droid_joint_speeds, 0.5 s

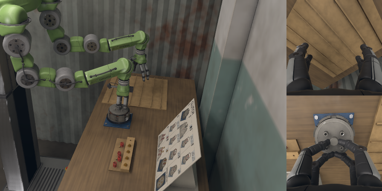R joints -21 8 58 41 129 137 60, 542 -17 88, -1 0 -100, 0 100 0, 16, tips 18 -16 146, 18 16 145, -18 5 142, -18 -5 141. L joints 16 19 62 24 48 -131 -13, 593 342 121, 0 0 -100, -71 71 0, 126, tips 18 76 146, 18 -76 146, -18 -71 147, -18 72 147. Torso joints 759. Base. Camera 716 -1354 975, -4 86 -51, 99 9 8

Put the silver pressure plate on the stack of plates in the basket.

[0.00, 0.01, -0.08, 0.03, 0.05, -0.07, 0.05, 0.99, 0.000, 0.000, 0.000, 0.000, 0.000, 0.000, 0.000, 0.000, 0.000, 0.000, 0.000, 0.000, 0.00, 0.00, 0.00, 0.00, 0.00, 0.00, 0.00, 0.00, 0.000, 0.000, 0.000, 0.000, 0.000, 0.000, 0.000, 0.000, 0.000, 0.000, 0.000, 0.000, 0.000, 0.000, 0.000, 0.000]
